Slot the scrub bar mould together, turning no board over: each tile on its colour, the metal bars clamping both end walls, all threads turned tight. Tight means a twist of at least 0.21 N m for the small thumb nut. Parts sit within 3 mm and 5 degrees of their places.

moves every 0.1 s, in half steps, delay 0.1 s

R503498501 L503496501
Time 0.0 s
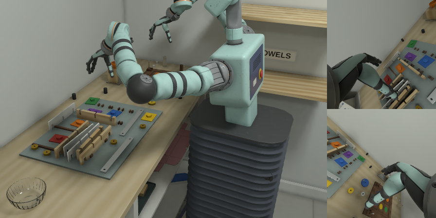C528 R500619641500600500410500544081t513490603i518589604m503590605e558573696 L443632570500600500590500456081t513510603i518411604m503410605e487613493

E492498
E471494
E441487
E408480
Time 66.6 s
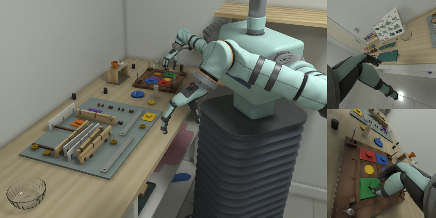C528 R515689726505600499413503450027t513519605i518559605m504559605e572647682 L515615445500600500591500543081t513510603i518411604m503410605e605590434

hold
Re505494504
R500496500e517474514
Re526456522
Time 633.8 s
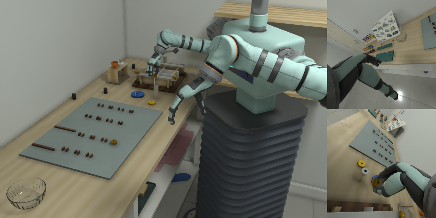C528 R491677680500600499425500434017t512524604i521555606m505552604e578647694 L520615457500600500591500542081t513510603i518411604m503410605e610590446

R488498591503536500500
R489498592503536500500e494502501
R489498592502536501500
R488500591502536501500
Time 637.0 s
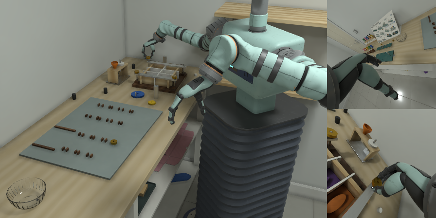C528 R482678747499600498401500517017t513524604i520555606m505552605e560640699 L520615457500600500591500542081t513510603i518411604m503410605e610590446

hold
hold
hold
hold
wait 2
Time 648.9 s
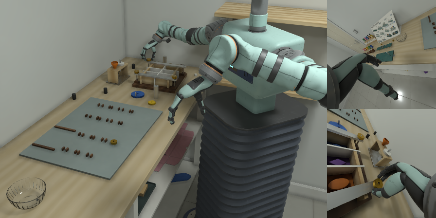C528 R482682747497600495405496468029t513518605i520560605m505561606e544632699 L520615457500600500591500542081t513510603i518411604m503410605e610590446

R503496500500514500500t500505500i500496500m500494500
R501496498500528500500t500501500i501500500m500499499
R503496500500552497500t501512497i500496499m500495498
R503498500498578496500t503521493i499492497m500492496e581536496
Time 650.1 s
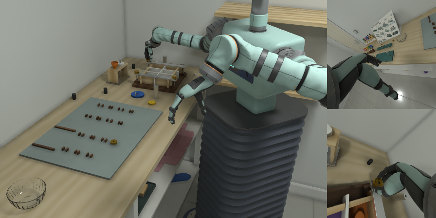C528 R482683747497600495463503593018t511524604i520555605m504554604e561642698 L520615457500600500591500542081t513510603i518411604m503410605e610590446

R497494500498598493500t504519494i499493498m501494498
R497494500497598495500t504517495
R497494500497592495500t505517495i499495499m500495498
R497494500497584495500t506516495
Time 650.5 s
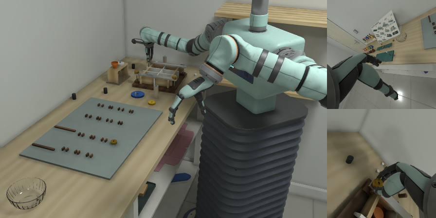C528 R482683747496600496544505590019t510522604i520554604m505554605e536645690 L520615457500600500591500542081t513510603i518411604m503410605e610590446

R500494500498558496500i499496499
R500494500498526496500t507516495
Rt507518494i499494498m499493497
Rt507520494i499492498m499492497
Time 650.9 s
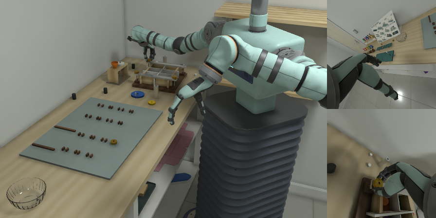C528 R482683747498600496572504569020t510523604i520555605m505555605e526641687 L520615457500600500591500542081t513510603i518411604m503410605e610590446

R502498501500500500500t508522492i499491497m500491496
Rt507523492i499490497m500490496
Rm500490497
Rt507523492
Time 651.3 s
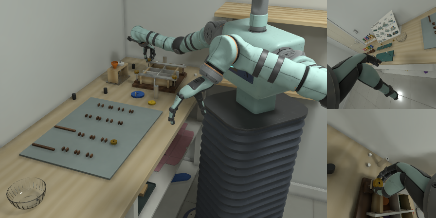C528 R482683747498600497572504569019t511523604i520555604m505554604e526641687 L520615457500600500591500542081t513510603i518411604m503410605e610590446

hold
R502496501497492500500t504513497i499494499m500495498
R499496502497476500500t500501500i500499500m500500499
R497496503499452502500t500499500i500501500m500501500
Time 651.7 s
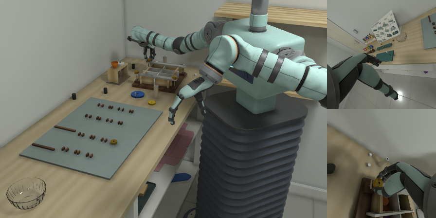C528 R482683747498600497569504572019t511523604i520555605m504554605e529643688 L520615457500600500591500542081t513510603i518411604m503410605e610590446

R500496503499422504500t500499500i500502500m500502500
R502496501499402504500t500499500i500502500m500502500
R503496500500394503500t500499500i500503500m500502500
R504496498502392504500t500498500i500502500m500502500
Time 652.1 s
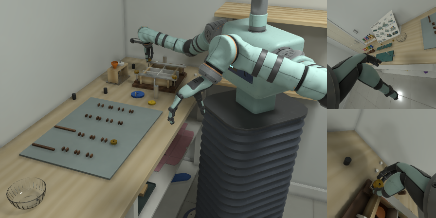C528 R481683747497600496515504599025t511520605i520557605m504557605e550645695 L520615457500600500591500542081t513510603i518411604m503410605e610590446

R504496498501394506500t500498499i500500499
R506496499501394506500i500499500
R503496500502394504500i500500501m501502500
R503496503502394504500t501500500i500502501
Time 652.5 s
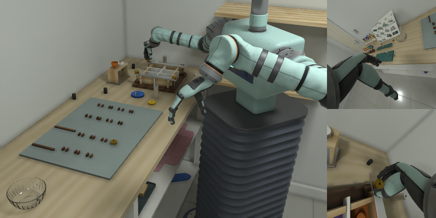C528 R482683747498600496439502579028t511518604i520558605m504559605e565641699 L520615457500600500591500542081t513510603i518411604m503410605e610590446

R503496503501394506500
R502496501502396507500
R500496503502396507500i500501500
R500494500502408504500
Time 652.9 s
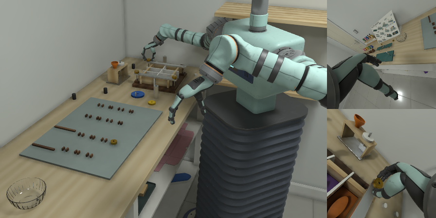C528 R482683747498600496401499512030t512518604i520560605m505560605e557638700 L520615457500600500591500542081t513510603i518411604m503410605e610590446

R500494497502434504500
R501496498503454503500
R503494500502464501500
R504494498500478500500
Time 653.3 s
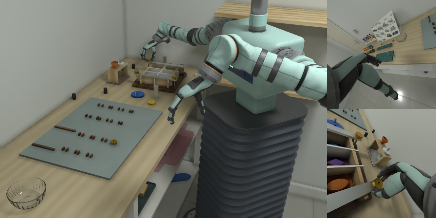C528 R481683747497600496405495468030t512518604i520560605m505560605e544632699 L520615457500600500591500542081t513510603i518411604m503410605e610590446

R505494497
hold
hold
hold
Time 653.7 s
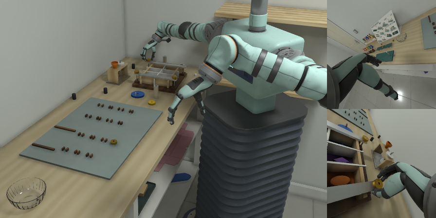C528 R482682747497600495409495459030t512518604i520560605m505560605e534624698 L520615457500600500591500542081t513510603i518411604m503410605e610590446

hold
R500496500500502500500t501504500i500495500m500495500e510510498
R500496500500506500500e526524503
R503498503500520500500t501504500i500495500m500495500
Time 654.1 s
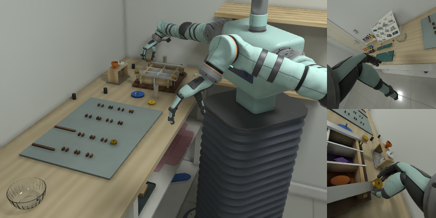C528 R481682747497600495408496460026t512519604i520558605m505558605e537627699 L520615457500600500591500542081t513510603i518411604m503410605e610590446

R504498501498538499500i499499500m500499500
R506498499500564497500t501517496i498493498m500494497
R504496498498588496500t503529489i498486495m500488494
R503496497497600497500t504530487i498484494m499487494
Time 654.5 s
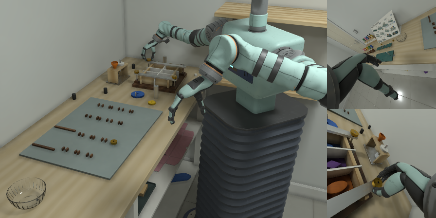C528 R482683748499600496400499497019t512523604i520556605m505554604e558638700 L520615457500600500591500542081t513510603i518411604m503410605e610590446

R501496496498602499500t505528489i498482494m499487495e561506501
R500494497498600499500t505524491i498484495m499489496
R500494497497600497500t506521492i498487496m500490496
R500496497498602496500t506517494i498490497m500493497
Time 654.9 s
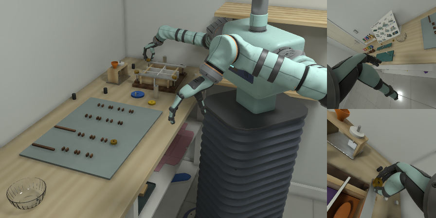C528 R482683747498600495420501560017t510524604i521554605m504553604e566638700 L520615457500600500591500542081t513510603i518411604m503410605e610590446

R498496499498602496500t506512497i498493498m501496499
R497494497498602496500t506509498i498495499m501498500e427520485
R496494499499602494500t505507499i498496499m500499500
R497496500498602493500t505506499i499496499
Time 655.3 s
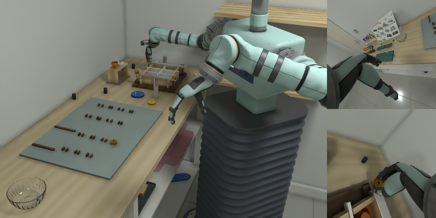C528 R482683747497600495495505600019t511522604i520555605m505553605e552642697 L520615457500600500591500542081t513510603i518411604m503410605e610590446

R497496500498600493500m500499500
R497496500498592493500i500497499
R497494500497578495500t506509498
R498494499498546496500t506510498i499497499m500498499
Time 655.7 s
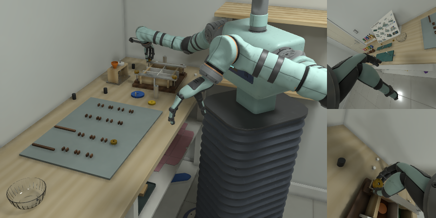C528 R482683747497600496556505583020t510521605i520554605m505554605e535642692 L520615457500600500591500542081t513510603i518411604m503410605e610590446

R500494500500516497500i499496499
Rt506511498i499494499m500495498
Rt506512497m500494498
R502498501500500500500t506513497i499493498
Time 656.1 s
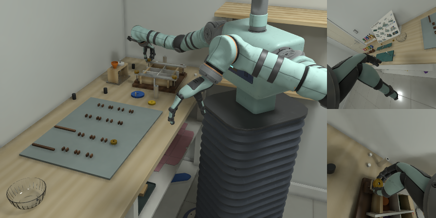C528 R482683747498600496572504569020t511522604i520555605m505555605e527639689 L520615457500600500591500542081t513510603i518411604m503410605e610590446

hold
hold
hold
R500496500497482500500t505511497i500495498m500496498
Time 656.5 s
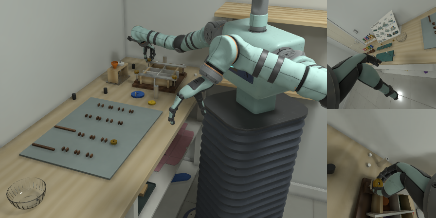C528 R482683747497600497572504569020t512522605i519555605m505554605e527639689 L520615457500600500591500542081t513510603i518411604m503410605e610590446

R500496500499462502500t502505499i500498499m500498499
R499496502500436503500t499500500i499500500m500501500
R499496502500412503500t499499500i500501500
R502496501500400503500t500498500i500501500m500502500
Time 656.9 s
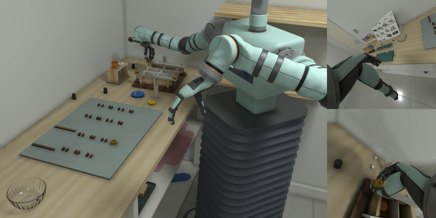C528 R482683747497600496542504590022t512521605i519556605m505555605e543643694 L520615457500600500591500542081t513510603i518411604m503410605e610590446

R503496500502398504500t500498500i500502500m500502500
R501496498501398506500t500496500i500503500m500504500
R503496500501398506500i500503500
R503496500502398504500t500499500m500503500
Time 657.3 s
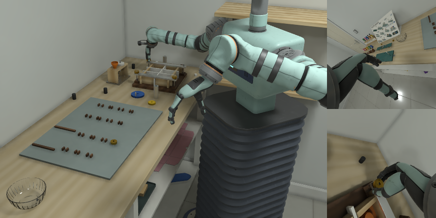C528 R482683747498600495467503594028t512518605i519559605m505559605e562640699 L520615457500600500591500542081t513510603i518411604m503410605e610590446

R503494500502400504500
R503496503502400504500t501501500
R502496504502398507500m501500500
R500496503502400507500
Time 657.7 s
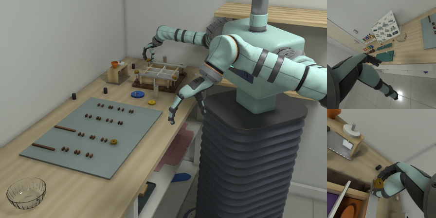C528 R482683747499600496411501545030t512517605i519560605m505561605e565637700 L520615457500600500591500542081t513510603i518411604m503410605e610590446

R502496501502402507500
R500496500502414504500i501501500
R498496499502432504500
R500494497503462503500
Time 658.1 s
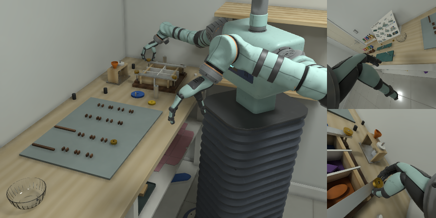C528 R482683747497600495401497485030t513518605i520560605m506560605e552635700 L520615457500600500591500542081t513510603i518411604m503410605e610590446

hold
R506494499501498498500
hold
hold
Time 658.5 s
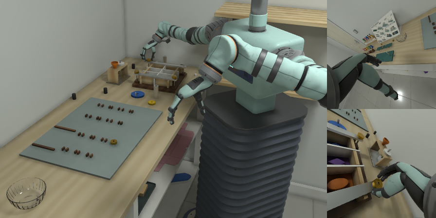C528 R482682747497600496405496468031t513517605i520561605m506560605e544631700 L520615457500600500591500542081t513510603i518411604m503410605e610590446

R501498498500504500500t500504500i500497500m500497500
R501498498500508500500t500506500i500495500m500495500
R503496500498520499500m500495500
R503496500498536499500t500502500i499500500m500499500
